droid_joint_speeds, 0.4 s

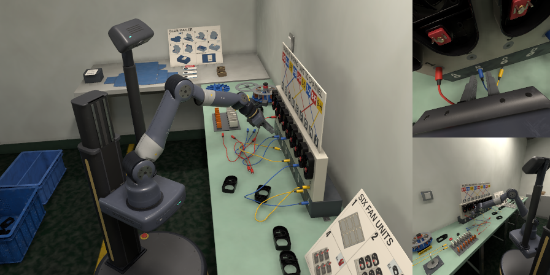R joints -68 43 68 -38 37 57, 386 581 85, 56 39 -73, 57 -82 0, 23. Torso joints 355. Base. Camera 1049 -874 956, -51 70 -49, 83 56 -6

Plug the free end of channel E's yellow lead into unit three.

[0.00, 0.05, -0.22, -0.09, 0.51, 0.43, 0.79, 0.000, 0.000, 0.000, 0.000]
